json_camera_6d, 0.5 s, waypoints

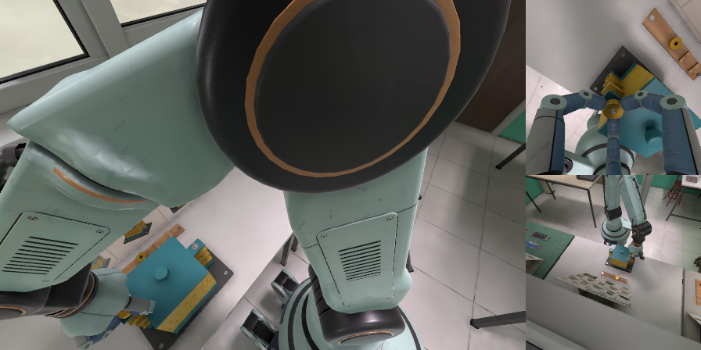R -263 264 416, 0 64 77, 50 -66 56, 22, tips 0 -19 131, 17 10 131, -17 10 131. Base. Camera 631, 0 -64 -77
{"arm": {"position": [-0.263, 0.264, 0.416], "rotation": [-0.864, -0.387, 0.323, 0.504, -0.661, 0.556], "gripper": 0.022, "thumb": [0.000, -0.019, 0.131], "index": [0.017, 0.010, 0.131], "middle": [-0.017, 0.010, 0.131]}, "base": [0.000, 0.000, 0.000]}

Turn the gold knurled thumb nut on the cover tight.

{"arm": {"position": [-0.263, 0.264, 0.416], "rotation": [-0.822, -0.436, 0.366, 0.570, -0.628, 0.530], "gripper": 0.029, "thumb": [0.000, -0.023, 0.131], "index": [0.019, 0.011, 0.131], "middle": [-0.019, 0.011, 0.131]}, "base": [0.000, 0.000, 0.000]}
